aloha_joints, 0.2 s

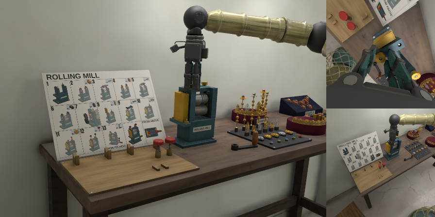R joints 119 61 70 96 104 95 -154, 741 -423 228, 0 0 -100, 14 -99 0, 32. Torso joints 543. Base. Camera 369 740 400, 37 -90 -22, -92 -39 4
[2.081, 1.058, 1.229, 1.680, 1.824, 1.658, -2.692, 0.28, 0.543, 0.000, 0.000, 0.000]

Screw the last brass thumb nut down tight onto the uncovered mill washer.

[2.078, 1.058, 1.234, 1.682, 1.823, 1.660, -2.838, 0.00, 0.543, 0.000, 0.000, 0.000]
